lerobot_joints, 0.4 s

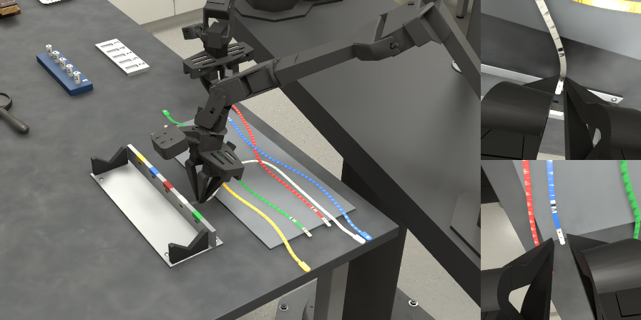R joints 51 31 93 0 56 129, 346 -117 37, 0 0 -100, 98 20 0, 16. L joints 39 39 81 -14 51 58, 497 168 31, 25 4 -97, -20 98 -1, 6. Camera 842 1137 859, -32 -74 -59, -92 39 1
{"right_j1.pos": 51.0, "right_j2.pos": 30.8, "right_j3.pos": 93.0, "right_j4.pos": 0.0, "right_j5.pos": 56.3, "right_j6.pos": 129.4, "right_grip.pos": 25, "left_j1.pos": 38.8, "left_j2.pos": 39.0, "left_j3.pos": 80.5, "left_j4.pos": -13.8, "left_j5.pos": 51.5, "left_j6.pos": 57.9, "left_grip.pos": 10}

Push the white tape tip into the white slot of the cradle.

{"right_j1.pos": 51.0, "right_j2.pos": 30.8, "right_j3.pos": 93.0, "right_j4.pos": 0.0, "right_j5.pos": 56.3, "right_j6.pos": 129.4, "right_grip.pos": 25, "left_j1.pos": 38.7, "left_j2.pos": 39.3, "left_j3.pos": 79.9, "left_j4.pos": -13.7, "left_j5.pos": 51.7, "left_j6.pos": 57.6, "left_grip.pos": 8}
